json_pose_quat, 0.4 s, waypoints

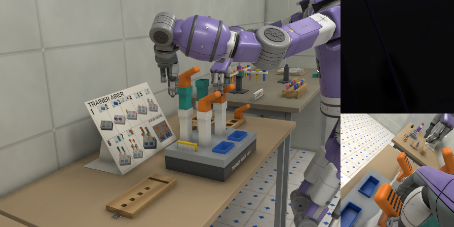R 401 55 269, 2 1 -100, 34 94 2, 32, tips 15 23 124, 24 70 125, 7 70 126, -10 42 56. L 531 366 332, 0 0 -100, -19 98 0, 20, tips 15 -29 124, 23 -64 126, 6 -64 125, -10 -40 66. Base. Camera 299 1413 563, 22 -94 -27, -98 -22 -4
{"right": {"position": [0.401, 0.055, 0.269], "rotation": [0.006, 0.171, 0.985, 0.008], "gripper": 0.032, "thumb": [0.015, 0.023, 0.124], "index": [0.024, 0.070, 0.125], "middle": [0.007, 0.070, 0.126], "ring": [-0.010, 0.042, 0.056]}, "left": {"position": [0.531, 0.366, 0.332], "rotation": [0.000, -0.094, 0.996, -0.001], "gripper": 0.020, "thumb": [0.015, -0.029, 0.124], "index": [0.023, -0.064, 0.126], "middle": [0.006, -0.064, 0.125], "ring": [-0.010, -0.040, 0.066]}, "base": [0.000, 0.000, 0.000]}

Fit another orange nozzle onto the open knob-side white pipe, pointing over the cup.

{"right": {"gripper": 0.040, "thumb": [0.015, 0.018, 0.124], "index": [0.024, 0.074, 0.126], "middle": [0.007, 0.075, 0.126]}, "left": {"position": [0.531, 0.367, 0.333], "rotation": [0.008, -0.094, 0.996, -0.001], "middle": [0.006, -0.065, 0.126]}}
